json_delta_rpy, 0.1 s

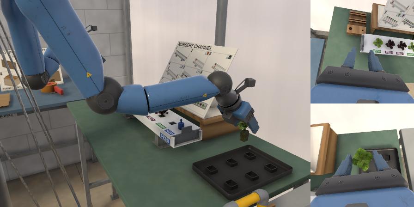R 679 -321 974, 66 7 -75, 11 -99 1, 62. L 414 395 1124, 64 -6 -77, -9 -100 1, 38. Base. Camera 45 -847 1321, 45 83 -33, 87 -48 -2

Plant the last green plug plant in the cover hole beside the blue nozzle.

{"right": {"position": {"x": -8.1, "y": 9.9, "z": 5.2}, "rotation": {"roll": 0.3, "pitch": -0.3, "yaw": 4.1}, "grip": 0.63}}
